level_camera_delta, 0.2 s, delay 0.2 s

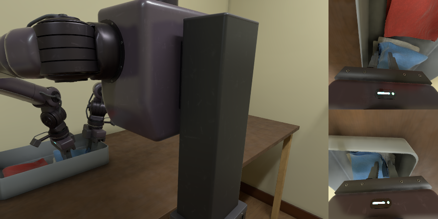R -317 426 866, -20 98 -10, 75 9 -66, 26. L -381 426 792, 7 97 21, -75 -9 66, 26. Base. Camera 1271, 0 25 97, 100 -2 0

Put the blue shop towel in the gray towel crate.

R502497499499501500500 L500497499499501500500 B500500500
